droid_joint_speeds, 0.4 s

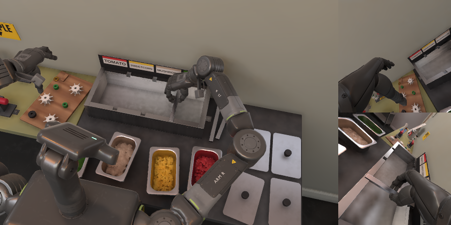R joints 103 36 -85 70 -58 77 120, 581 -145 93, -1 1 -100, -2 100 1, 10, tips 15 35 124, 23 59 125, 6 59 125, -10 43 56, -22 42 51. L joints 133 65 -73 126 83 -94 59, 433 248 313, 26 0 -97, -97 0 -26, 96, tips 15 12 123, 21 -106 124, 4 -106 125, -13 -107 122, -28 -104 102. Torso joints 173. Base. Camera -112 -269 1077, 53 12 -84, 22 -97 1

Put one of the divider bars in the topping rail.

[-0.02, 0.00, 0.00, -0.02, 0.00, 0.00, -0.03, 1.00, 0.000, 0.000, 0.000, 0.000, 0.000, 0.000, 0.000, 0.000, 0.000, 0.000, 0.000, 0.000, 0.000, 0.000, 0.000, 0.00, 0.00, 0.00, 0.00, 0.00, 0.00, 0.00, 0.00, 0.000, 0.000, 0.000, 0.000, 0.000, 0.000, 0.000, 0.000, 0.000, 0.000, 0.000, 0.000, 0.000, 0.000, 0.000, 0.000, 0.000, 0.000, 0.000]
